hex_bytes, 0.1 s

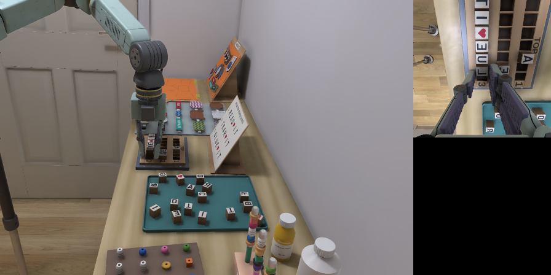R -122 451 826, 0 100 0, 100 0 7, 24. Base. Camera 493, 3 44 90, 100 -6 0

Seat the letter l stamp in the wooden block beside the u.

8008007B4800800800BA3800800800
